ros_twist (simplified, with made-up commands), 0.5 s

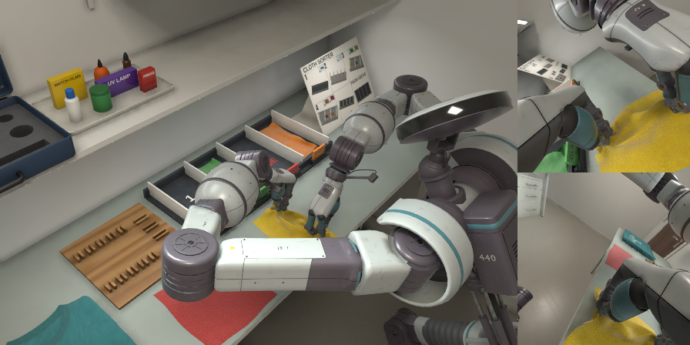R 412 75 75, 0 1 -100, -3 100 1, 0, tips 18 53 153, 29 60 153, 5 66 156. L 574 76 77, -1 -2 -100, -3 100 -2, 0, tips 19 -49 154, 32 -59 154, 5 -61 153. Base. Camera -143 965 1131, 53 -57 -63, -72 -69 2

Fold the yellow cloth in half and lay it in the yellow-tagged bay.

right_twist: {linear: {x: 0.000, y: 0.003, z: 0.014}, angular: {x: 0.00, y: 0.00, z: 0.00}}
right_gripper: {position: 0.000}
right_thumb: {thumb_x: 0.000, thumb_y: 0.000, thumb_z: 0.000}
right_index: {index_x: 0.000, index_y: 0.000, index_z: 0.000}
right_middle: {middle_x: 0.000, middle_y: 0.000, middle_z: 0.000}
left_twist: {linear: {x: 0.002, y: 0.001, z: 0.014}, angular: {x: -0.01, y: -0.01, z: 0.02}}
left_gripper: {position: 0.000}
left_thumb: {thumb_x: 0.000, thumb_y: 0.000, thumb_z: 0.000}
left_index: {index_x: 0.000, index_y: 0.000, index_z: 0.000}
left_middle: {middle_x: 0.000, middle_y: 0.000, middle_z: 0.000}
cmd_vel: {linear: {x: 0.000, y: 0.000}, angular: {z: 0.000}}
